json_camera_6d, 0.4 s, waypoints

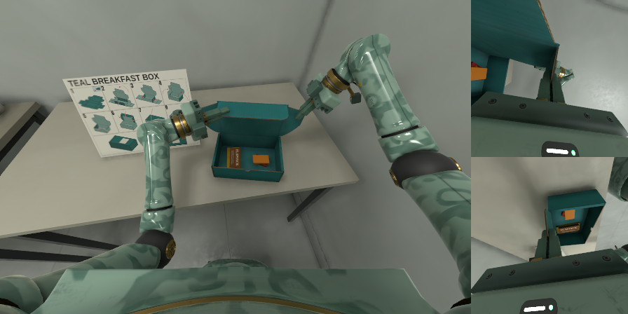R 218 -143 537, -43 47 77, -2 85 -53, 2. L -32 -138 484, 90 -37 24, -1 -56 -83, 2. Base. Head 0 54. Camera 550, 0 -58 -81
{"right": {"position": [0.218, -0.143, 0.537], "rotation": [0.903, 0.241, 0.356, -0.019, 0.849, -0.528], "gripper": 0.002}, "left": {"position": [-0.032, -0.138, 0.484], "rotation": [-0.442, -0.743, 0.502, -0.005, -0.558, -0.830], "gripper": 0.002}, "base": [0.000, 0.000, 0.000], "head": [-0.001, 0.951]}

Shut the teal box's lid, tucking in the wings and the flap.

{"right": {"position": [0.217, -0.144, 0.537], "rotation": [0.900, 0.249, 0.359, -0.024, 0.848, -0.529], "gripper": 0.000}, "left": {"position": [-0.032, -0.134, 0.487], "rotation": [-0.418, -0.785, 0.457, -0.009, -0.500, -0.866], "gripper": 0.000}, "base": [0.000, 0.000, 0.000], "head": [0.000, 0.951]}
